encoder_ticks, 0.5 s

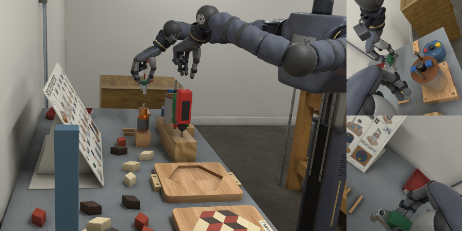R joints 79 53 -76 99 53 -77 59, 619 -280 186, -1 -1 -100, 98 -21 -1, 18, tips 15 30 124, 24 63 126, 6 63 125, -10 43 56, -22 41 51. L joints 84 19 -70 83 94 -72 -19, 543 -49 258, 0 -1 -100, -15 99 0, 33, tips 14 -23 124, 24 -70 125, 7 -70 125, -10 -40 66, -21 -39 59. Torso joints 749. Base. Camera 1145 1195 509, -39 -88 -28, -92 39 7
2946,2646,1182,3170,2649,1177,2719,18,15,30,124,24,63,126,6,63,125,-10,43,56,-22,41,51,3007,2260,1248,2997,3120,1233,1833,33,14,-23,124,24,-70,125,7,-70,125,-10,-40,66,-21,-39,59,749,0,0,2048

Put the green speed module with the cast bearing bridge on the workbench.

2868,2606,1155,2955,2622,1363,2626,3,16,37,122,23,58,124,6,60,124,-11,42,57,-21,41,52,3008,2260,1249,2997,3120,1232,1834,33,15,-23,124,24,-70,125,7,-71,125,-10,-41,66,-21,-39,60,748,0,0,2048
